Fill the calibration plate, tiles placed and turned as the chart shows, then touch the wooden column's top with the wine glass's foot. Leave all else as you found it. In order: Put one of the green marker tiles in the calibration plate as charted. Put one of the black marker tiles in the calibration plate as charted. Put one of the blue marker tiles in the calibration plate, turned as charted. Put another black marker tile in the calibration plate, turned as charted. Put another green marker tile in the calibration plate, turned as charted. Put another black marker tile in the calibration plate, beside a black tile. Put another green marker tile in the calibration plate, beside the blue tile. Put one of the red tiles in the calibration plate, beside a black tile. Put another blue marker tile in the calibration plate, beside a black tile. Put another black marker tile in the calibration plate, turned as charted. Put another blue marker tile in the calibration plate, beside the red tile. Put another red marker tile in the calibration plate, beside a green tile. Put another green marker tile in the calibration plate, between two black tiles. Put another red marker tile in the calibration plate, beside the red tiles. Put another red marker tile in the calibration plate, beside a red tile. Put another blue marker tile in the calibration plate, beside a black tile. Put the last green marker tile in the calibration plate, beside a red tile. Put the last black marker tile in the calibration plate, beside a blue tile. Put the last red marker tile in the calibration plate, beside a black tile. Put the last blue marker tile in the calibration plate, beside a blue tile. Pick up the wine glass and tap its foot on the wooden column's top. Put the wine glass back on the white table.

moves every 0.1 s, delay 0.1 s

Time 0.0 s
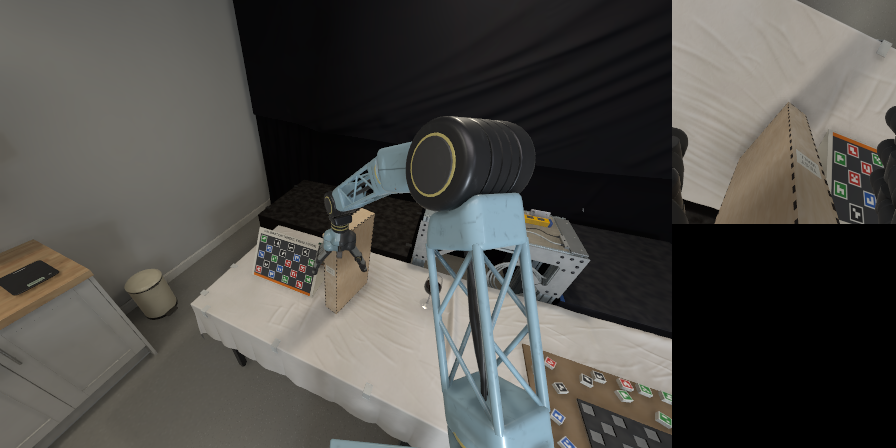C535 R507663415500600500400500509152t500408676i530590678m500590678r470590678e545530327 E505535

hold
Ri500503499r500503499
Ri500513494r500513494
Ri500520490r500520490
Ri500527483r500527483
Ri500521485r500521485
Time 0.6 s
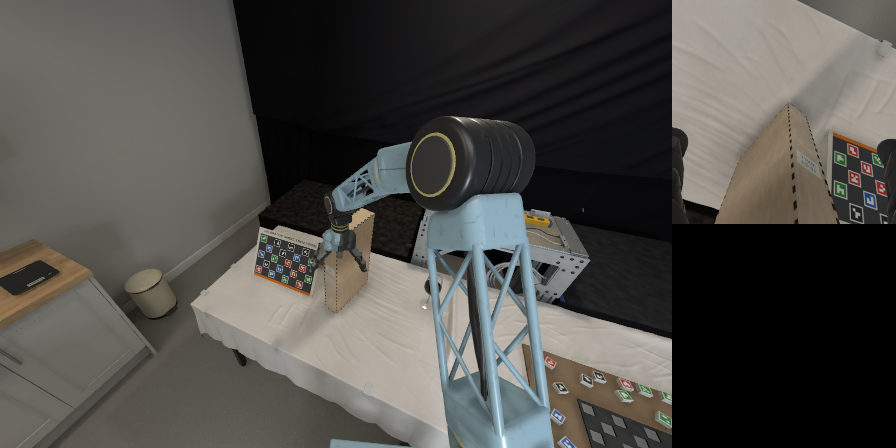C535 R507663415500600500400500509152t500408676i530606671m500590678r470606671e545530327 E505535

Ri500514489r500514489
Ri500507494r500507494
hold
hold
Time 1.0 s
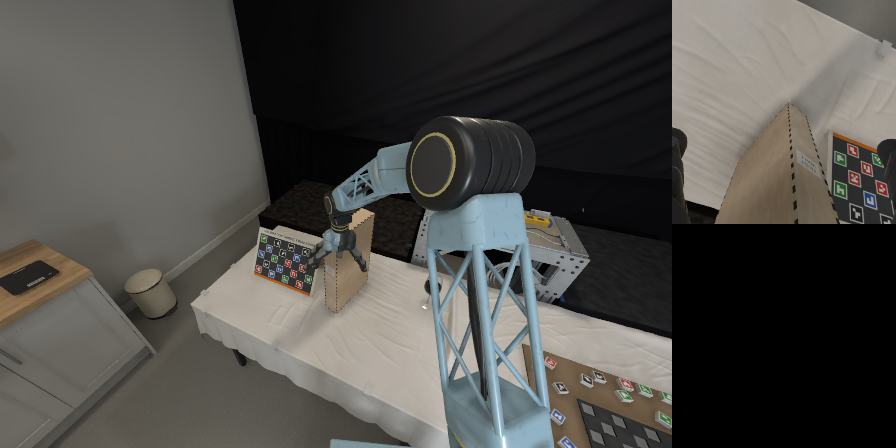C535 R507663415500600500400500509152t500407676i530624657m500590678r470624657e545530327 E505535

R505498495500501500500t500504500m500497500
R513495489500503500500t500507500m500493500
R526491479500505500500t500510500m500490500
R537487471500507500500t500510499m500490499
R546483466500509500500t500509499m500490499
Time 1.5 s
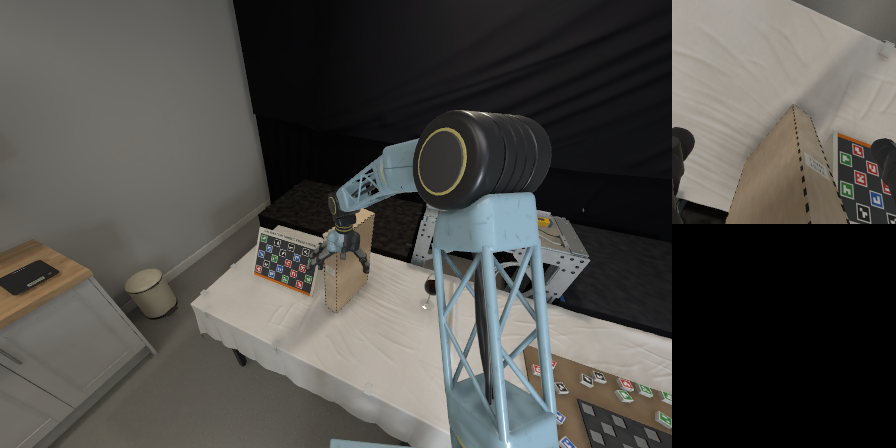C535 R514661409500600500401500514141t500416676i530625657m500581679r470625657e549524319 E505535

R553479463500510500500t500508500m500490500
R558476464499511500500t500507500m500490500
R560474468499511500500t500506500m500489500
R562472476499511500500t500507500m500489500
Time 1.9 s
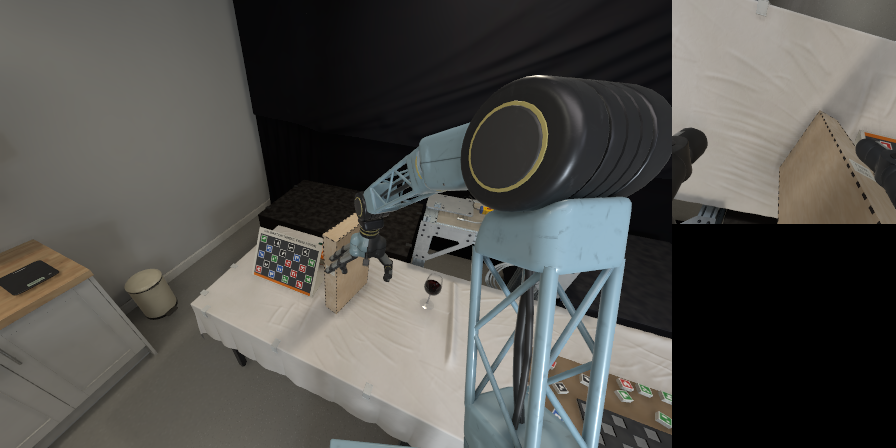C535 R535653395500600501404499527119t500426676i530625657m500568678r470625657e556515301 E505535

R563470484499511500500t500507499m500489500
R564469494498511500500t500508499m500489500
R565469504498511499500t500508500m500489500
R560472513499510499500t500509500m500489500
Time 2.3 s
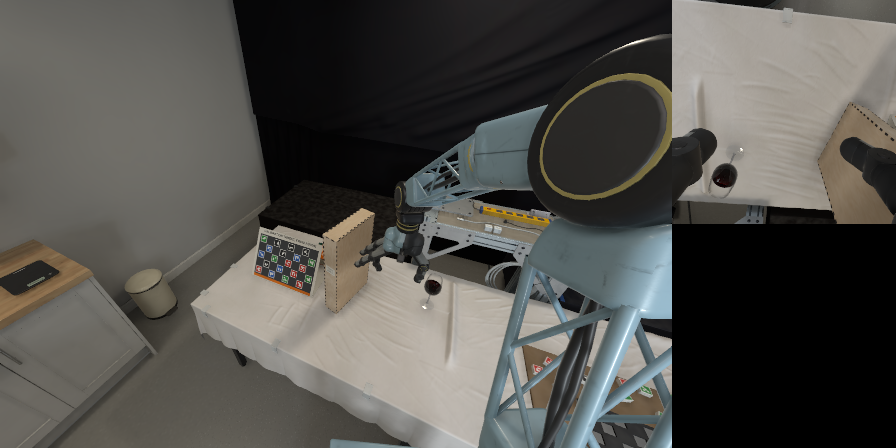C535 R556642389499600501408499540099t500433676i530625657m500556678r470625657e559512291 E505535

R552477518499509499500t500509500m500488500
R540483517499507499500t500510500m500488500
R529488515499506499500t500509500m500488500
R517492510t500509500m500495500
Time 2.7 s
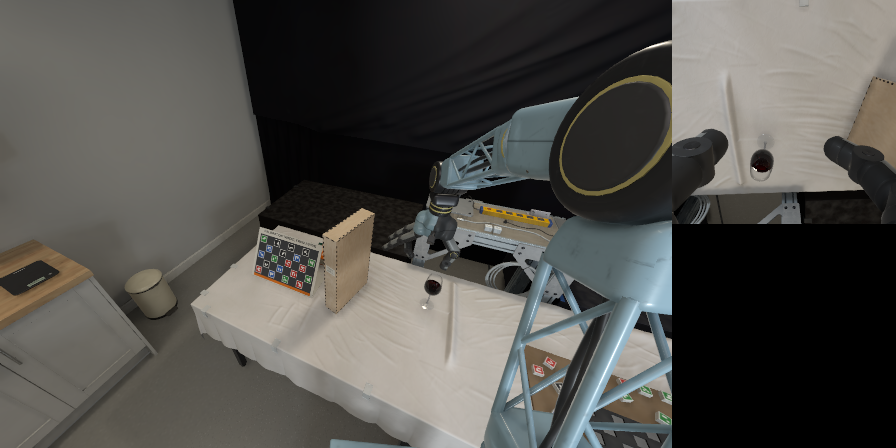C535 R579632395499600500414500552073t500444676i530625657m500540678r470625657e564512293 E505535

Rt500510500m500496500
R502500501t500511500
Rt500512500m500498500
R500500500t500501500m500498500
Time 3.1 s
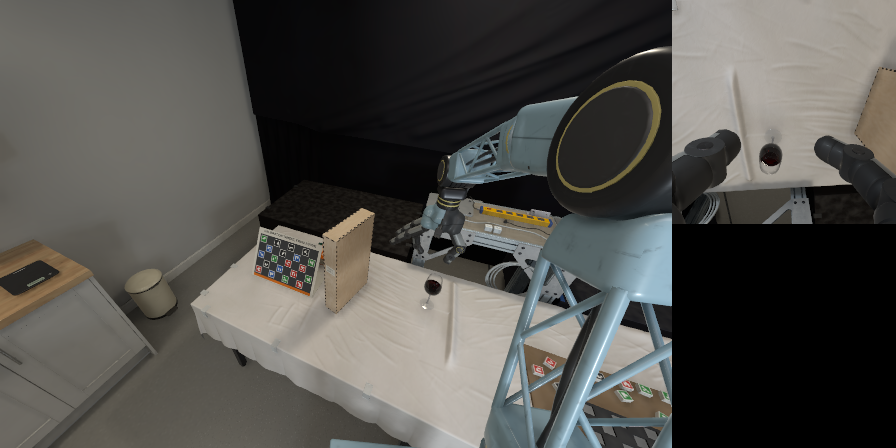C535 R582631397500600499415500553056t500455676i530625657m500535678r470625657e565513294 E505535

Rt500507499i500497503m500485497r500497503
Rt500502500i500501500m500499500r500501500
Rt500505500 B500500497
Ri500501499m500507501r500501499 B500500492
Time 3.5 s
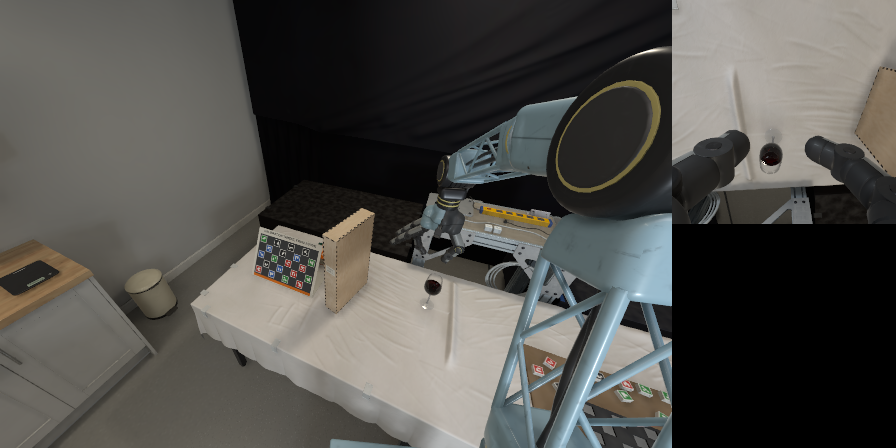C535 R582631397500600500415500553043t500460676i530624658m500527677r470624658e565513294 E505535

Rt500503500 B500500486
B500500481
Rt500501500i500502498r500502498 B500500475
R501500500 B500500470
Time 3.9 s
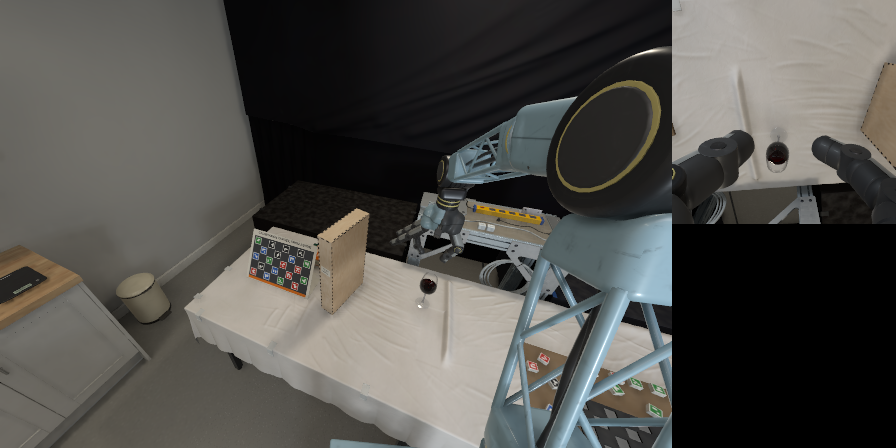C535 R582631397500600500415500553047t500463676i530623659m500534678r470623659e565513294 E505535

B500500464
B500500459
R501500500 B500500454
B500500450
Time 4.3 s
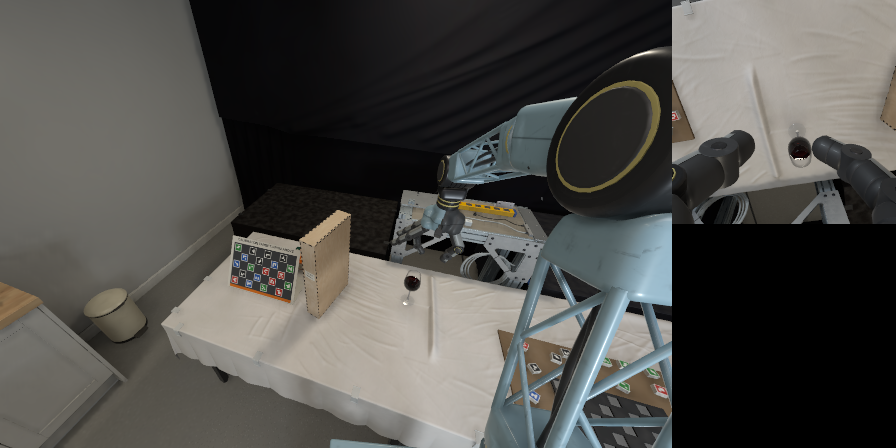C535 R582631397500600500415500553047t500464676i530623659m500534678r470623659e566513294 E505535

R501500500501501500500 B500500445
B500500440
B500500436
B500500433
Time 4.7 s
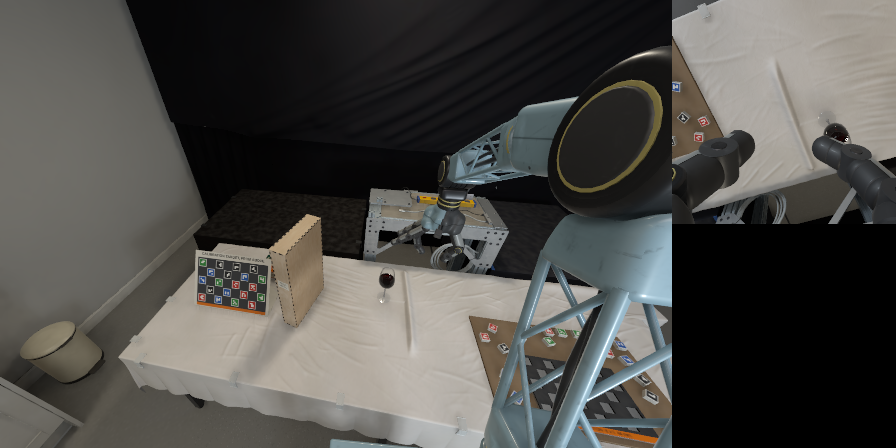C535 R583631397500600500416500554047t500464676i530623659m500534678r470623659e565513294 E505535

B500500429
R501500499 B500500425
B500500422
B500500420
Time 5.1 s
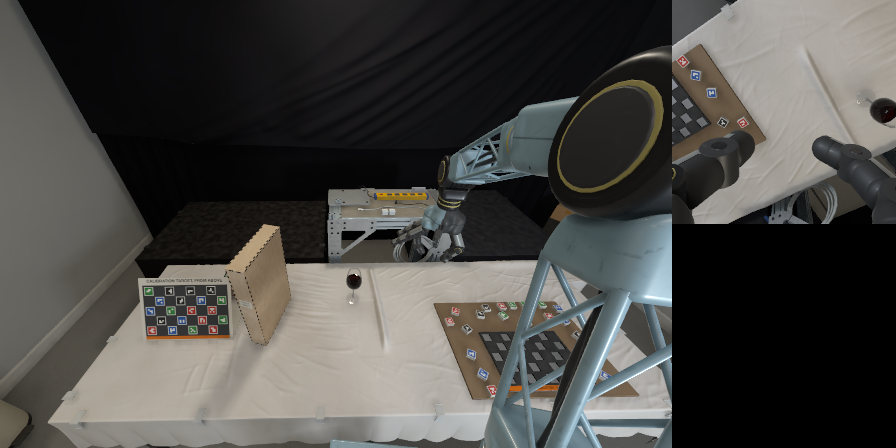C535 R583631397500600500416500554047t500464676i530623659m500534678r470623659e565513294 E505535

B500500418
B500500416
B500500414
B500500412
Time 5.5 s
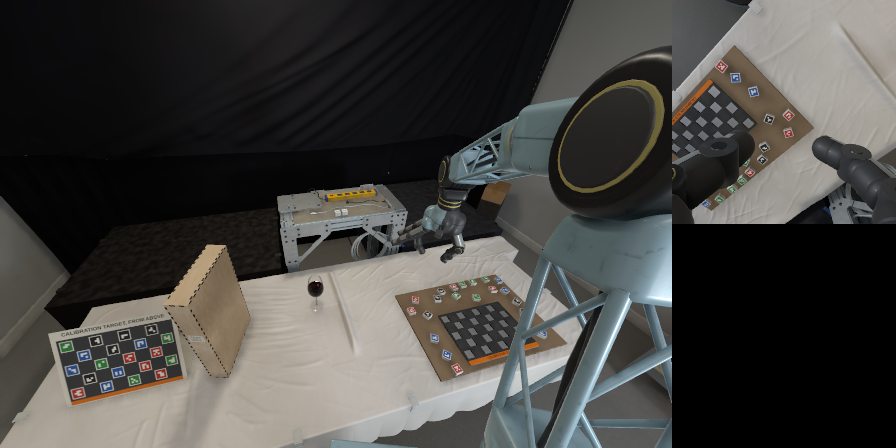C535 R583631397500600500416500554047t500464676i530623659m500534678r470623659e565513293 E505535

B500500411
B500500411
B500500411
B500500411
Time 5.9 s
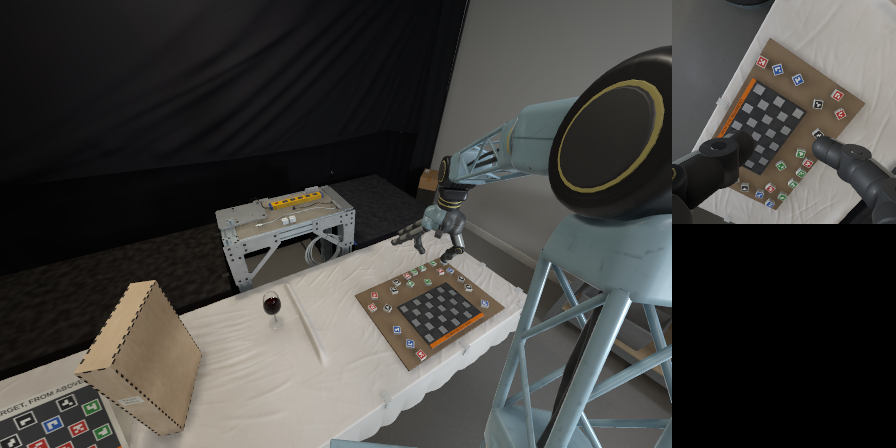C535 R583631397500600500416500554047t500464676i530623659m500534678r470623659e565513293 E505535

B500500411
B500500412
B500500413
B500500415
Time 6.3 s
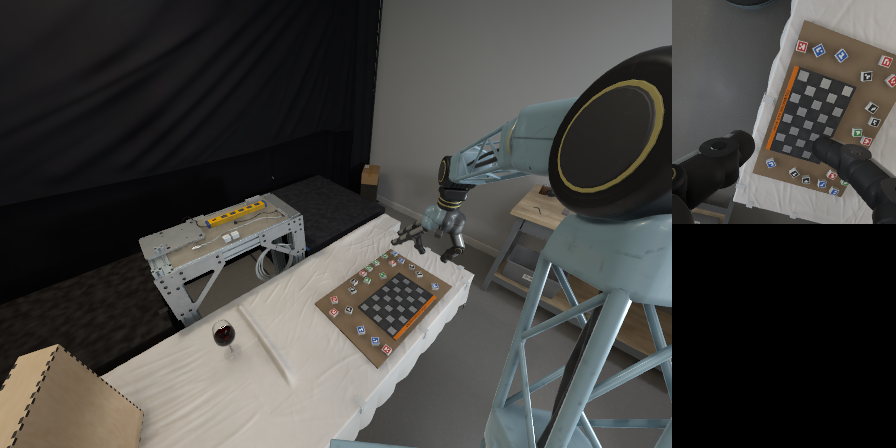C535 R583631397500600500416500554047t500464676i530623659m500534678r470623659e565513293 E505535

B500500417
B500500419
B500500421
B500500424
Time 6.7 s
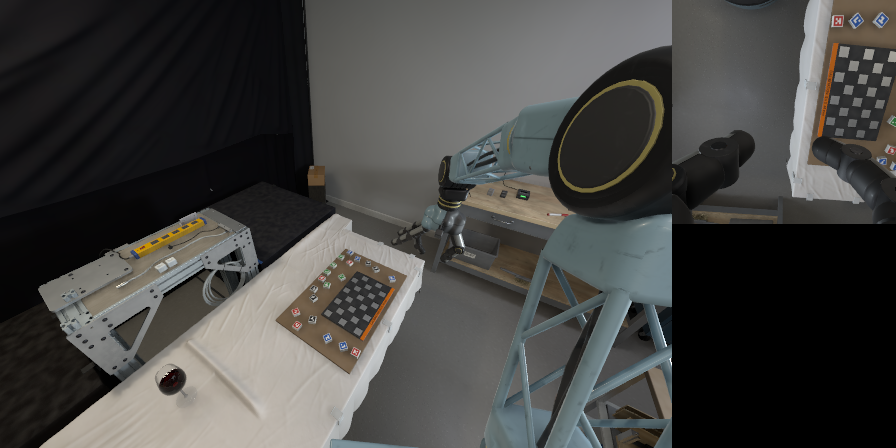C535 R583631397500600500416500554047t500464676i530623659m500534678r470623659e566513293 E505535

B500500428
B500500431
B500500435
B500500439
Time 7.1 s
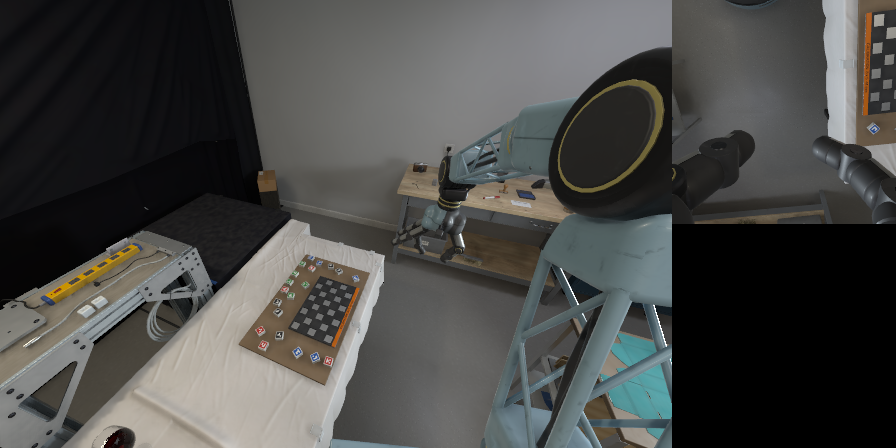C535 R583631397500600500416500554047t500464676i530623659m500534678r470623659e566513293 E505535

B500500444
R499499500 B500500448
B500500453
B500500458
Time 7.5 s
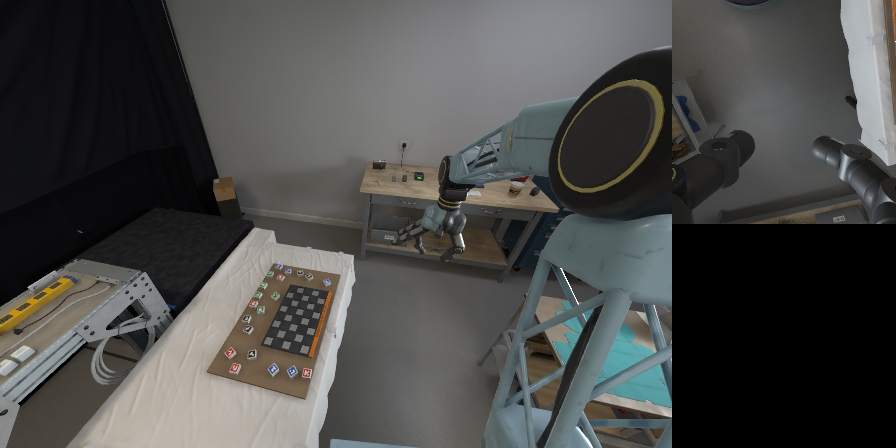C535 R583631397500600500416500554047t500464676i530623659m500534678r470623659e566513293 E505535

B500500463
B500500468
R499500500 B500500473
B500500479
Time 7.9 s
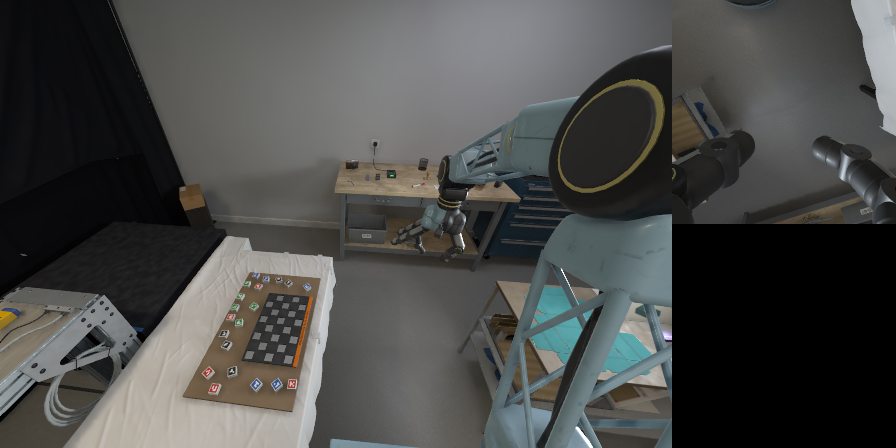C535 R582631397500600500416500554047t500464676i530623659m500534678r470623659e565513293 E505535

B500500484
R499500500 B500500490
hold
B503500499
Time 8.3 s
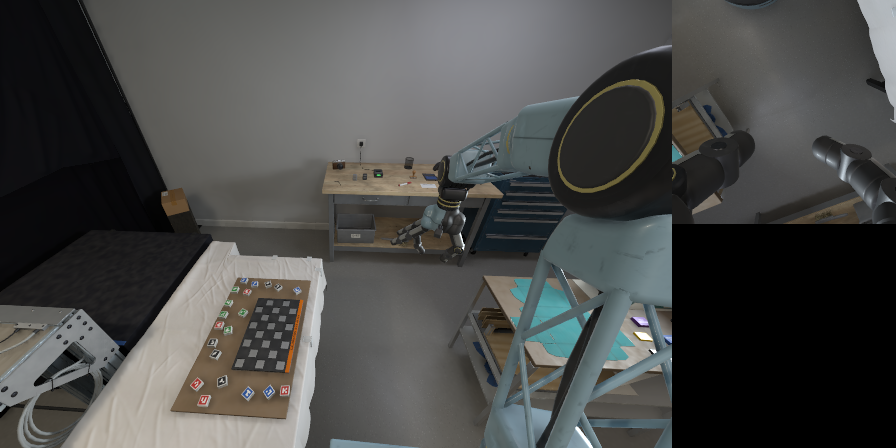C535 R582631397500600500416500554047t500464676i530623659m500534678r470623659e565513293 E505535

B510500500
B518500501
B525500501
B532500500
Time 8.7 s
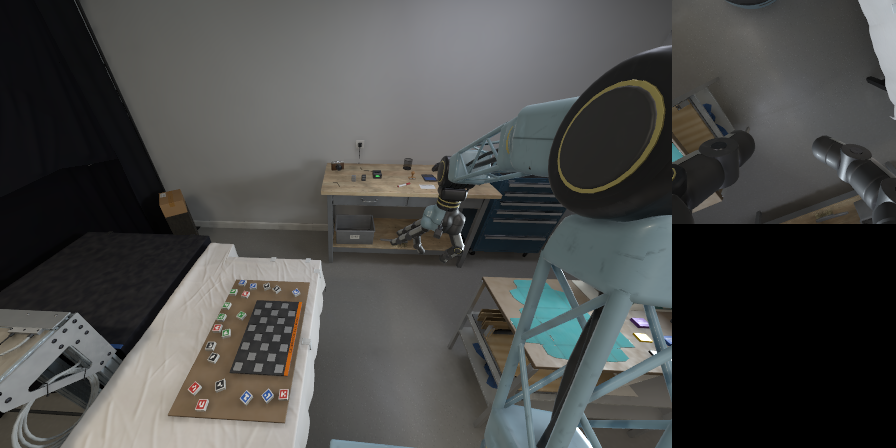C535 R582631397500600501416500554047t500464676i530623659m500534678r470623659e565513294 E505535

B539500500
B545500500
B551500500
B557500500
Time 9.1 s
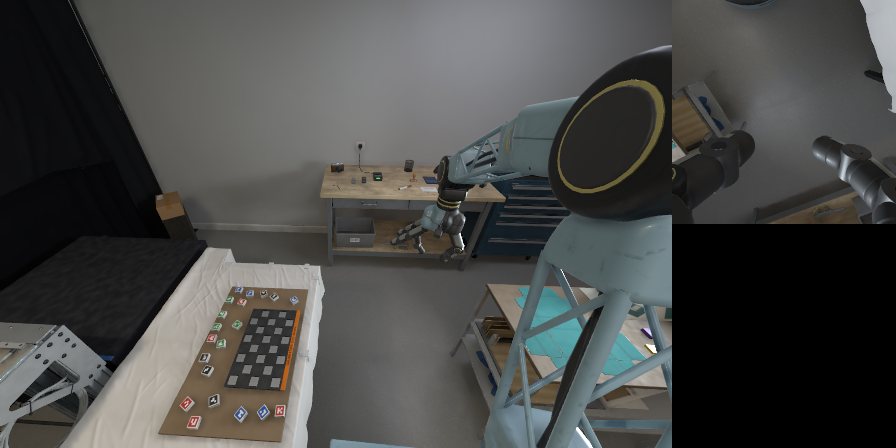C535 R582631397500600501416500554047t500464676i530623659m500534678r470623659e565513294 E505535

B563500500
B567500500
B571500500
B574500500
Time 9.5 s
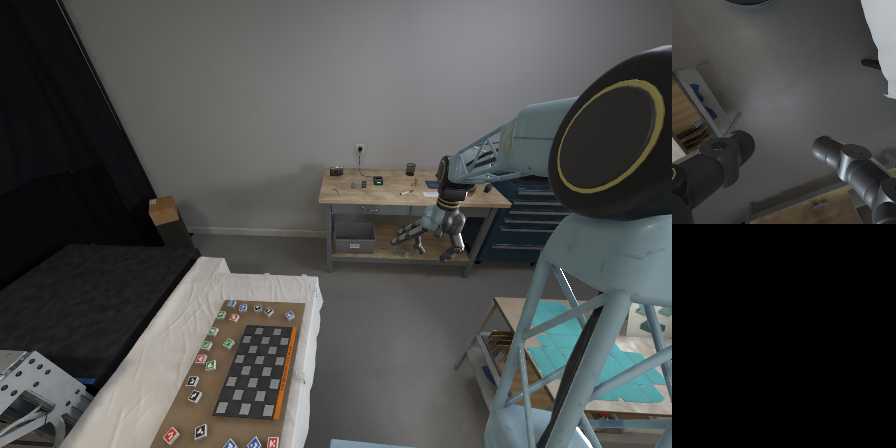C535 R582631397500600501416500554047t500464676i530623659m500534678r470623659e565513293 E505535

B577500500
B578500500
B579500500
B579500499
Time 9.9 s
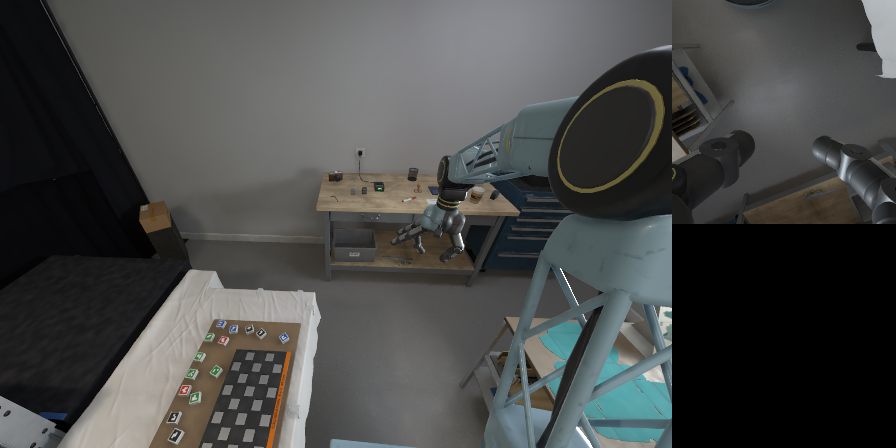C535 R582631397500600500416500554047t500464676i530623659m500534678r470623659e565513297 E505535

B579500499
B578500500
B576500500
B573500500
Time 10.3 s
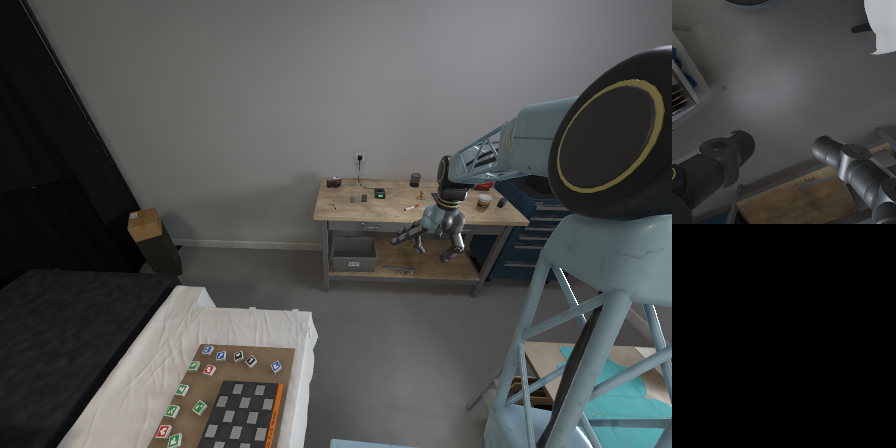C535 R582631397500600500416500554047t500464676i530623659m500534678r470623659e565513293 E505535

B570500500
B566500500
B561500500
B556500499
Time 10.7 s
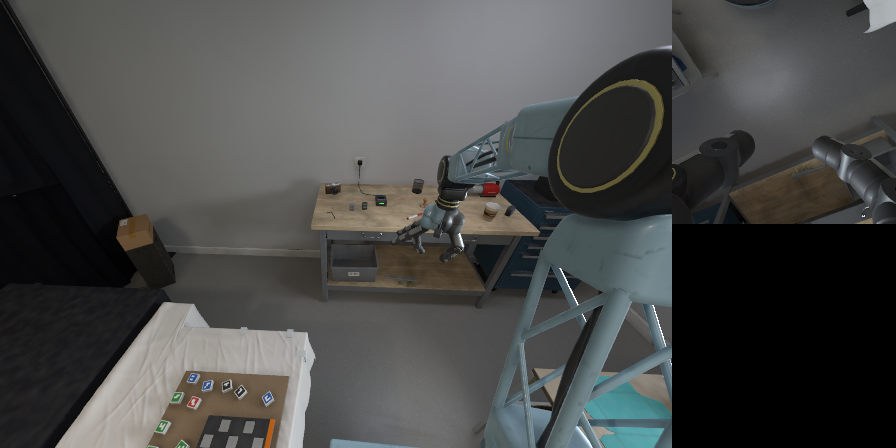C535 R582631397500600500416500554047t500464676i530623659m500534678r470623659e565513293 E505535

B550500500
B544500500
B537500500
B530500499
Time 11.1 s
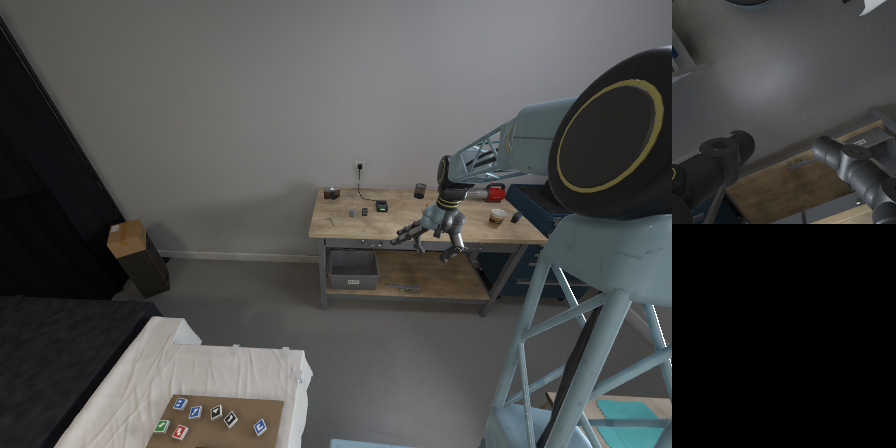C535 R582631397500600500416500554047t500464676i530623659m500534678r470623659e565513293 E505535

B523500500
B516500500
hold
B502500502
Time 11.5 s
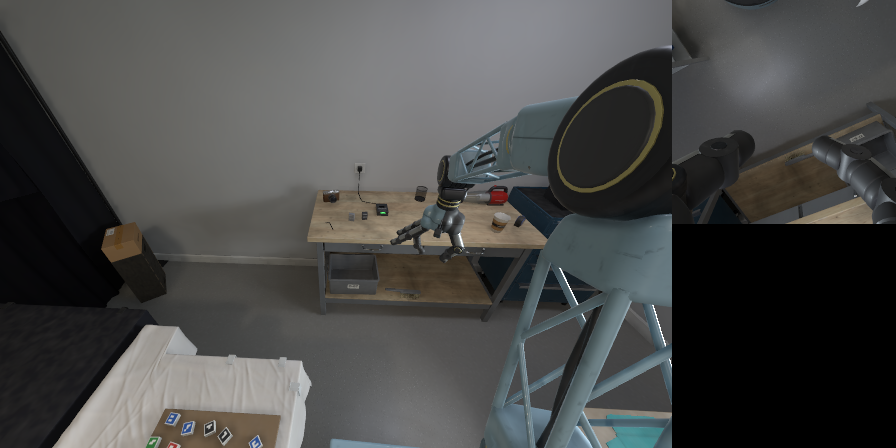C535 R582631397500600500416500554047t500464676i530623659m500534678r470623659e565513293 E505535

B500500507
B500500515
B500500522
R499500500499499500500 B500500530
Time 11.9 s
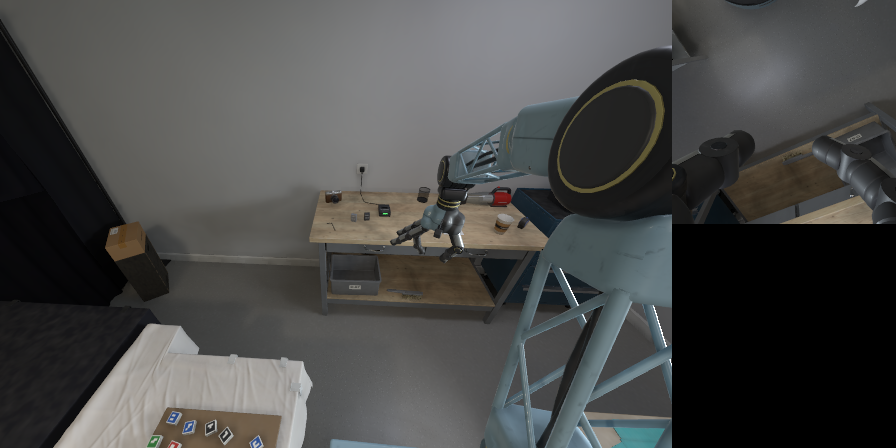C535 R582631397500600500416500554047t500464676i530623659m500534678r470623659e564513293 E505535

B500500536
B499500543
R499500500 B500500549
B500500555
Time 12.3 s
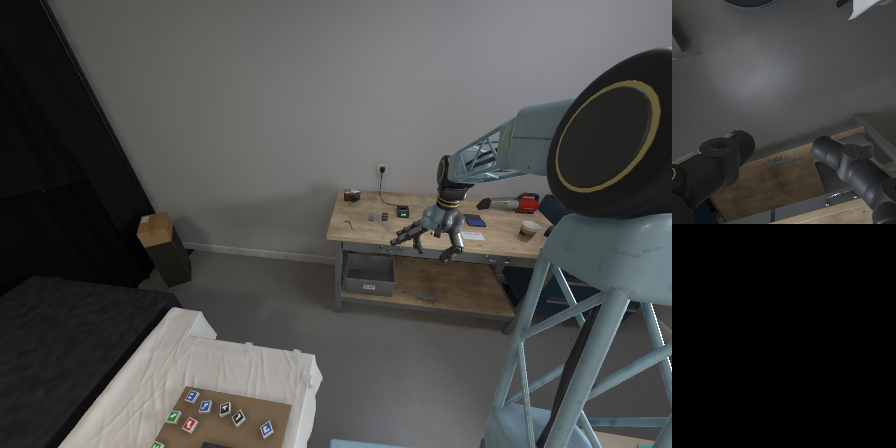C535 R582631397500600500415500553047t500464676i530623659m500534678r470623659e565513294 E505535

R499500500 B500500561
B500500566
R499500500 B500500571
B500500574
